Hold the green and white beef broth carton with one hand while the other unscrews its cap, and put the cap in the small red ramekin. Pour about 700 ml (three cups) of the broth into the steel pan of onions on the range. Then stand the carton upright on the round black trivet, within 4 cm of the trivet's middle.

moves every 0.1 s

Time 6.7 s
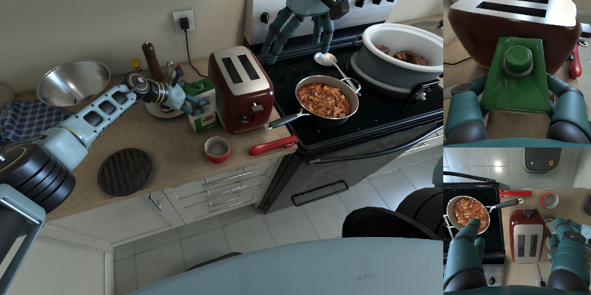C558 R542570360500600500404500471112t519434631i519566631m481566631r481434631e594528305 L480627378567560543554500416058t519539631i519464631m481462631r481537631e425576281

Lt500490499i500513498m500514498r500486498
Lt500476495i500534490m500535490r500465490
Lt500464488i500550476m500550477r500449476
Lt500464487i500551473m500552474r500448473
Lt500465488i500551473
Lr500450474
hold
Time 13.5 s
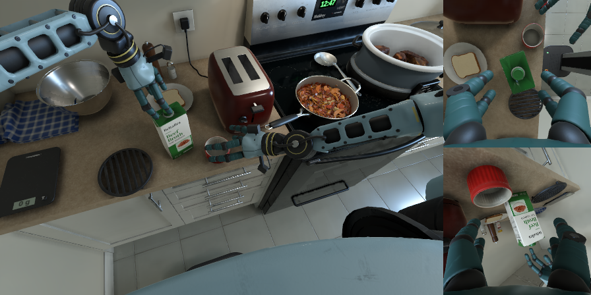C558 R501629335419547535447466422112t519434631i519566631m481566631r481434631e602555304 L458601351523597506529500404074t518545631i519455631m481454631r481545631e410543280

R447510506516513494500e439522541 L499498500498517513500
R444507506516515492500e436529534 L499499501498518514500
R448504506515514491500e438530525 L498500501499519513500
R454501504513513491500e441524519 L498499500500519511500
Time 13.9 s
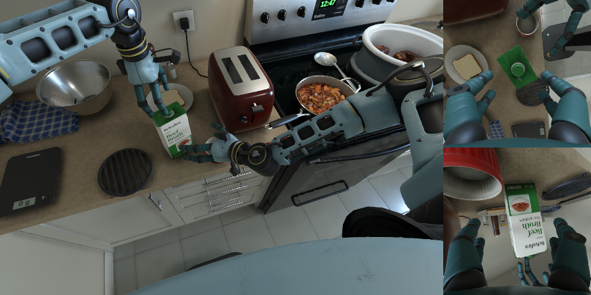C558 R483632339430544556433486427112t519434631i519566631m481566631r481434631e582563316 L458601352507600500506500400074t518545631i519455631m481454631r481545631e417542283

R462499503510511492500e447515514 L498499499500519508500
R469498502508509494500 L498499499500518505500
R477498501506507495500 L499499499500514502500
hold
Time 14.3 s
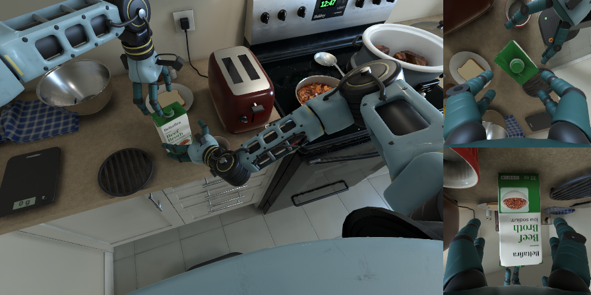C558 R472632341440542568424499434112t519434631i519566631m481566631r481434631e567567319 L457601352500600500485500401074t518545631i519455631m481454631r481545631e421541284

R495499499501502499500 L500499499
R499499499 L500500499501501500500
hold
hold
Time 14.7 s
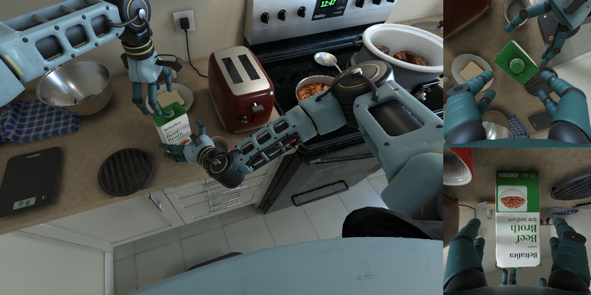C558 R470632341442542569423500436112t519434631i519566631m481566631r481434631e565568320 L457601352500600500482500402074t518545631i519455631m481454631r481545631e420541284

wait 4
R500499498 L499499498
hold
hold
hold
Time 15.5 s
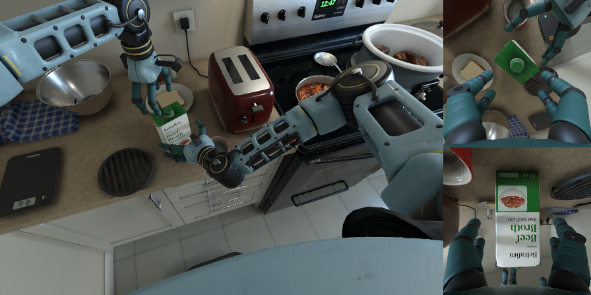C558 R470632341442542569423500436112t519434631i519566631m481566631r481434631e565568320 L457601352500600500483500402074t518545631i519455631m481454631r481545631e420541284

R493503506500501500500 L500503498t500494500i500506500m500506500r500493500
R487508513500502500500 L500505498t500488500i500512500m500512500r500487500
R481512520 L499507498t500488500i500512500m500512500r500487500
R479513521500503500500 L498507498t500488500i500512500m500512500r500488500
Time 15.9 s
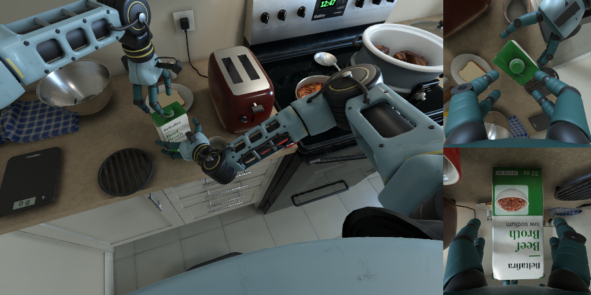C558 R466635346443542570422500437112t519434631i519566631m481566631r481434631e561570320 L457602352500600500483500402052t518534631i519465631m481465631r481534631e420542284

R481512519 L498507498t500496499i500507499m500507499r500493499
R484510516500502500500 L499506497t500484496i500524494m500524494r500476494
R490506510 L500504497t500496499i500506499m500506499r500495499
R495503504500501500500e490500500 Lt500486496i500520494m500520494r500481494
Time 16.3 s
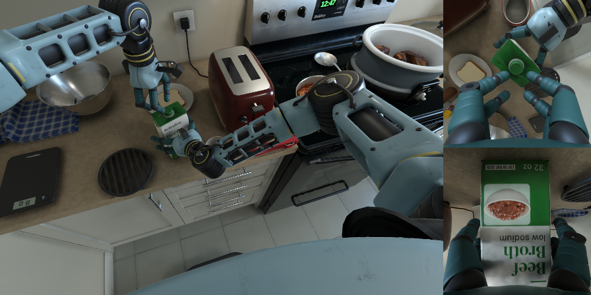C558 R461638351445542572421500439112t519434631i519566631m481566631r481434631e556572319 L456605352500600500482500402026t518522629i519480629m481480629r481519629e420543284

Lt500506502i500492503m500492503r500509503
Li500490503r500510503
hold
Li500494501m500494501
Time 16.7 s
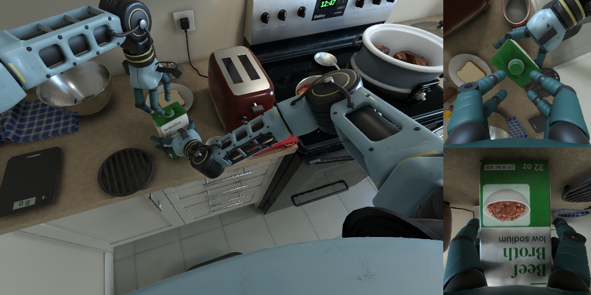C558 R461638351445542572421500439112t519434631i519566631m481566631r481434631e554572319 L456605352500600500483500402038t518527631i519474631m481474631r481526631e420543284

Rt500505500i500495500m500495500r500505500 L500500499
L500502499
Rt500505500i500495500m500495500r500505500 L500503498
Rt500504500i500496500m500496500r500504500 L500504498
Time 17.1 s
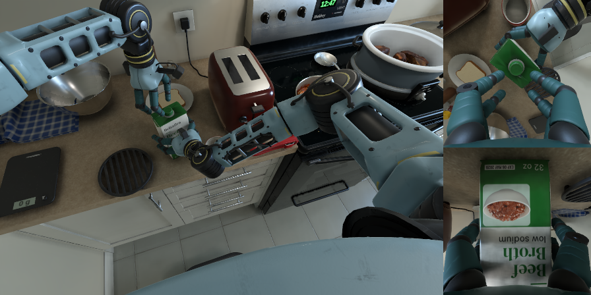C558 R461638351445542572421500439105t519440631i519561631m481560631r481440631e554572319 L456605352500600500483500402039t518528631i519473631m481472631r481527631e420543284

Rt500505500i500496500m500496500r500504500 L500504498
Rt500504500i500496500m500496500r500504500 L500505498
Rt500504500i500496500m500496500r500504500 L500505498
Rt500504500i500496500m500496500r500504500 L500505498
